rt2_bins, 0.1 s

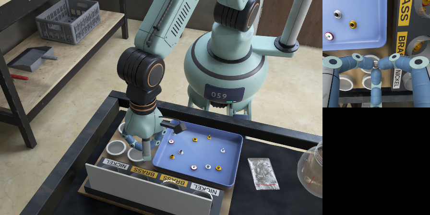R 470 -209 58, 1 0 -100, 74 -68 0, 9, tips 0 -13 132, 11 6 132, -10 6 131. Base. Camera 982 -84 668, -74 -12 -66, -16 99 0

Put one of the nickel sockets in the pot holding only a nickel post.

0 136 119 128 127 127 152 255 128 128 128 128 128 128 128 128 128 128 128 128
